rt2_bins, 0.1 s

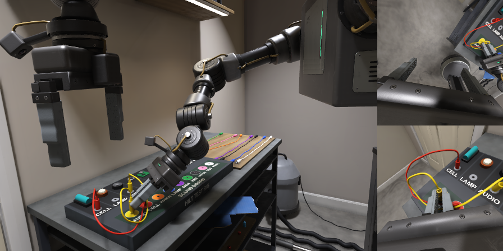R 561 175 69, 64 46 -62, 58 -81 0, 11. L 488 400 285, 0 0 -100, 0 -100 0, 110. Base. Camera 276 676 364, 26 -95 -19, -97 -25 -5

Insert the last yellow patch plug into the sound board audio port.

0 128 128 125 128 128 128 254 128 128 128 128 128 128 0 128 128 128
